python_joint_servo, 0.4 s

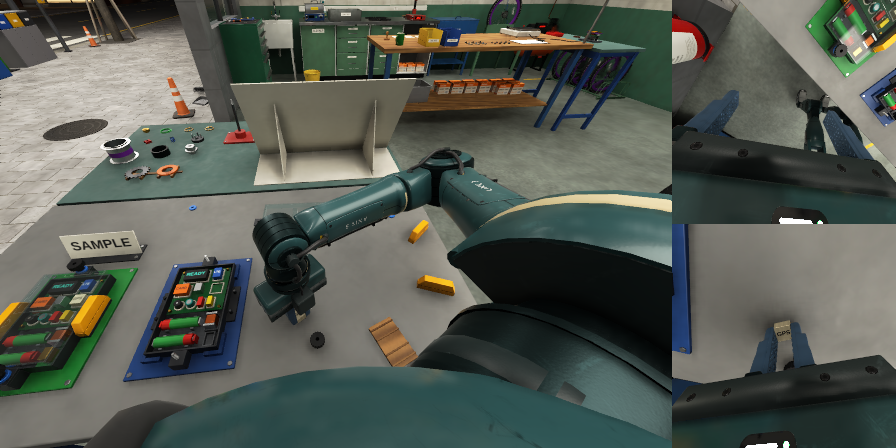R joints 68 42 -88 127 -110 91 82, 321 -127 19, 0 -1 -100, 5 -100 1, 19. L joints -24 119 26 97 116 -86 19, 421 416 237, 0 0 -100, 0 -100 0, 110. Torso joints 397. Base. Head -37 44. Camera 95 -49 479, 58 -43 -69, -60 -80 0
right.servo_j([1.194, 0.734, -1.527, 2.222, -1.917, 1.586, 1.430])
right.gripper.move(0.019)
left.servo_j([-0.421, 2.081, 0.450, 1.695, 2.028, -1.493, 0.326])
left.gripper.move(0.110)
torso.move(0.397)
base.move(0.000, 0.000, 0.000)
head.move(-0.640, 0.768)

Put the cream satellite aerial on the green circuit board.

right.servo_j([1.269, 0.693, -1.443, 2.205, -1.793, 1.665, 1.515])
right.gripper.move(0.000)
left.servo_j([-0.422, 2.081, 0.450, 1.694, 2.028, -1.493, 0.325])
